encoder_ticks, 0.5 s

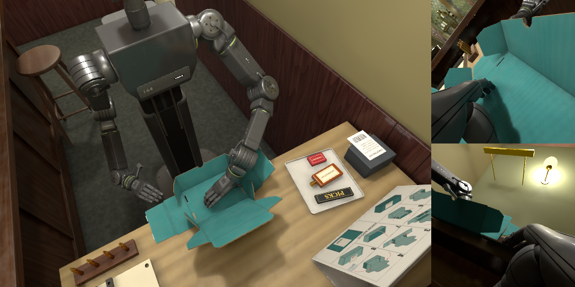R joints -34 5 12 85 140 -60 -124, 300 -194 813, 68 55 -49, 54 7 84, 81, tips 13 -10 103, 18 85 105, 4 89 106, -11 90 102, -24 88 86. L joints 35 27 -59 89 -112 58 128, 449 19 848, 10 -2 -100, 4 100 -2, 81, tips 13 31 88, 18 -110 90, 3 -111 91, -11 -111 88, -26 -105 69. Torso joints 819. Base. Camera 887 -135 1818, -55 20 -81, 47 88 -10
1667,2106,2185,3021,3637,1369,634,81,13,-10,103,18,85,105,4,89,106,-11,90,102,-24,88,86,2441,2352,1380,3064,773,2710,3499,81,13,31,88,18,-110,90,3,-111,91,-11,-111,88,-26,-105,69,819,0,0,2048

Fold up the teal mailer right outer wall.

1772,2093,2184,2943,3619,1350,586,81,13,-10,104,18,89,104,4,89,106,-11,90,102,-23,88,86,2441,2349,1374,3055,766,2712,3500,81,15,28,91,18,-110,90,5,-98,97,-11,-111,88,-26,-105,70,819,0,0,2048
